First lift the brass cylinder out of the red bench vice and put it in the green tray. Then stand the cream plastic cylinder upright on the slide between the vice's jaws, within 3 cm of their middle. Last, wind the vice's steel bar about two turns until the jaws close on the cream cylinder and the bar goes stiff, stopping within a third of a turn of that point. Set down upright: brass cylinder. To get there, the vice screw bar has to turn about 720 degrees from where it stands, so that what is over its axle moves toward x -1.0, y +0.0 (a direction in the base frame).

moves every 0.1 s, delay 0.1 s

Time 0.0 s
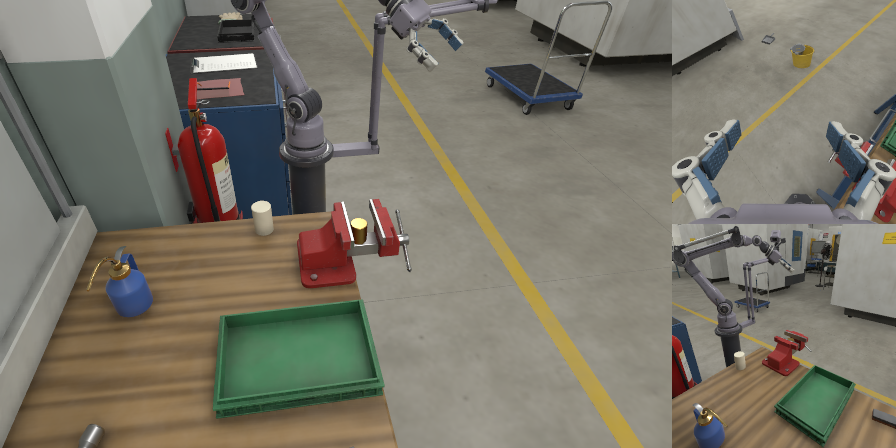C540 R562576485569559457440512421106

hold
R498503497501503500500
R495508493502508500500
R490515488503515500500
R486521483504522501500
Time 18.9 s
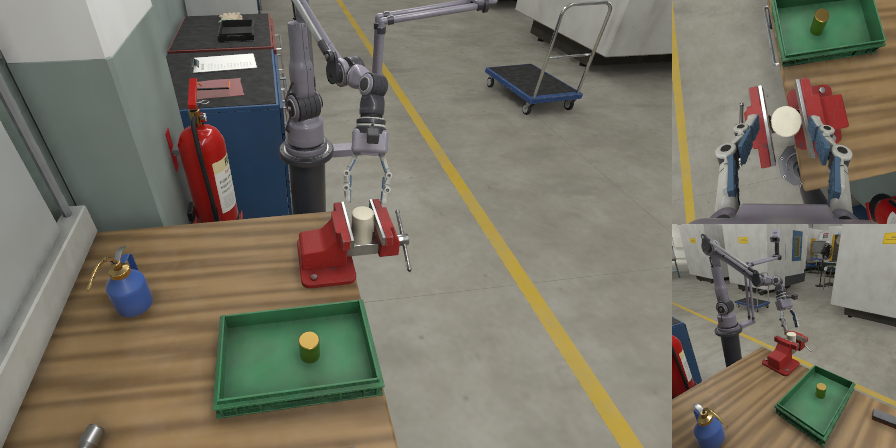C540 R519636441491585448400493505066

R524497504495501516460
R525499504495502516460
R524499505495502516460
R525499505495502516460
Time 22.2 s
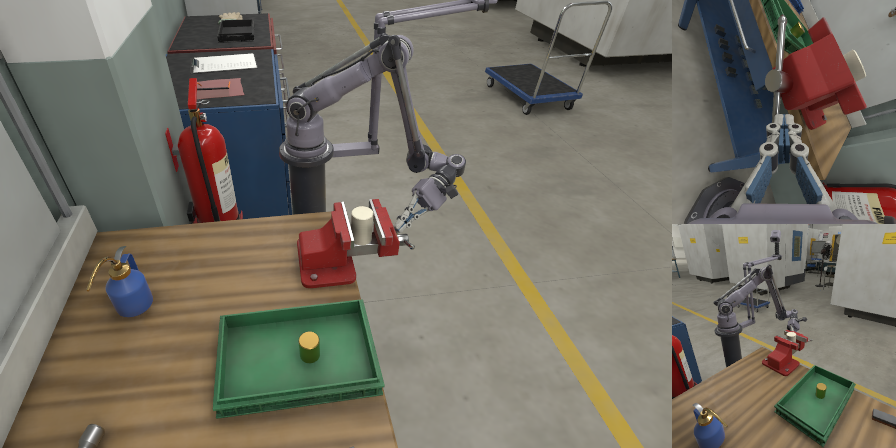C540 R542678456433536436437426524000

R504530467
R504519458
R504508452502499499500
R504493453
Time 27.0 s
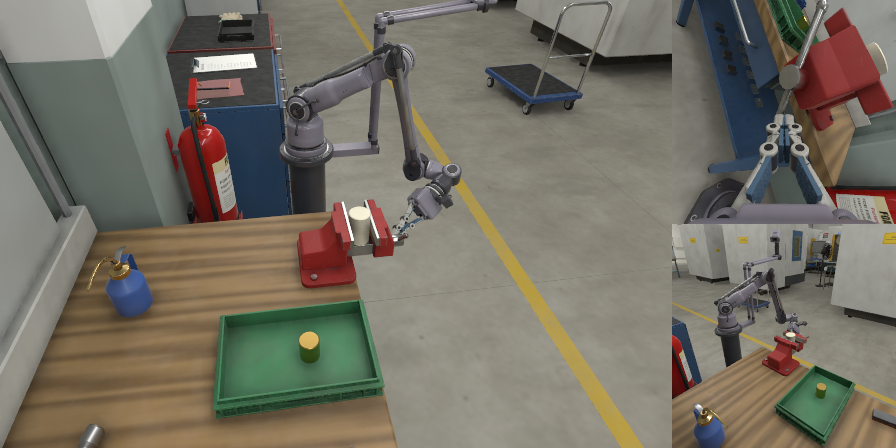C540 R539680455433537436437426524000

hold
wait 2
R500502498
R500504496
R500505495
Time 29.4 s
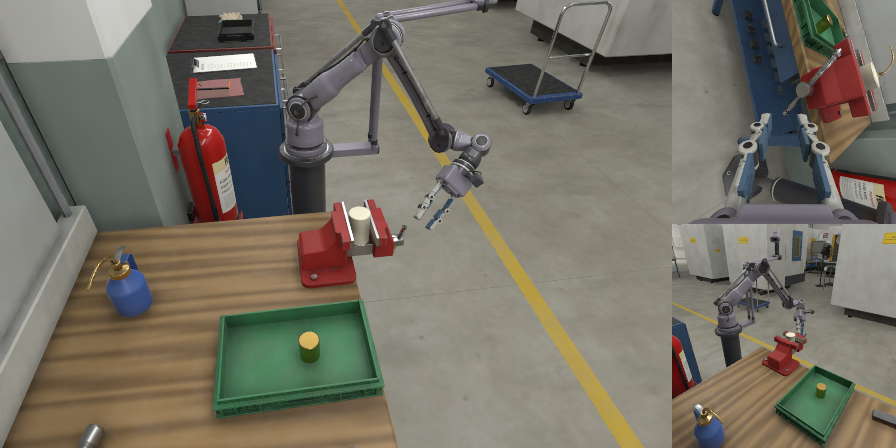C540 R559668459441559444425435512045

R500500500500500500540
R500500500500499500530
hold
R500500500500500500500
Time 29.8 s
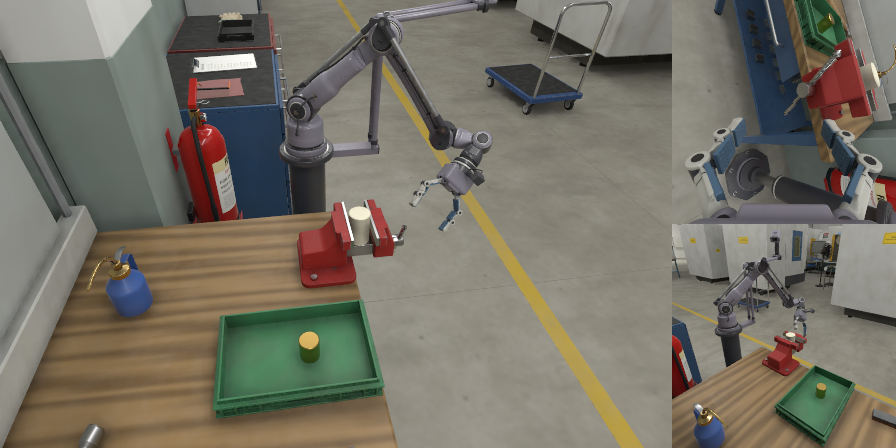C540 R559668459442559444424436511106

hold
hold
hold
hold
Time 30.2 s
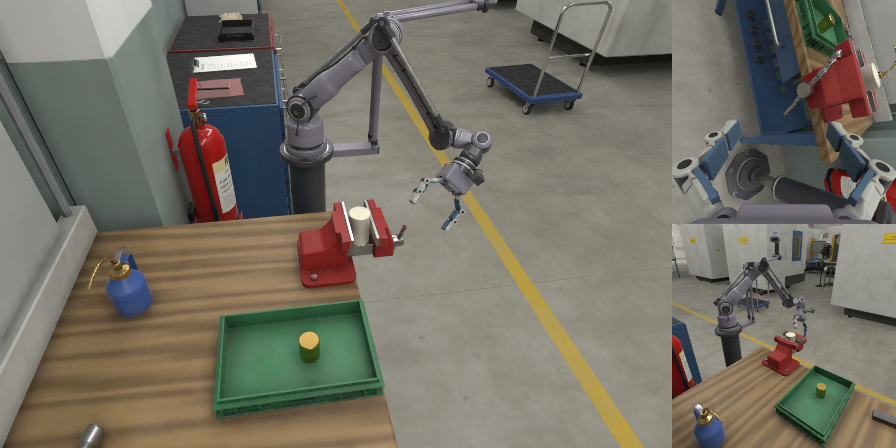C540 R559668459442559444424436511106

hold
hold
hold
hold
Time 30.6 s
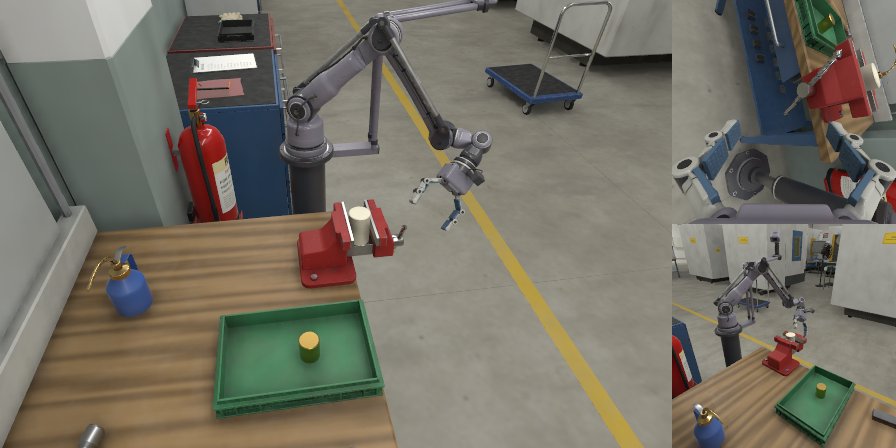C540 R559668459442559444424436511106

done
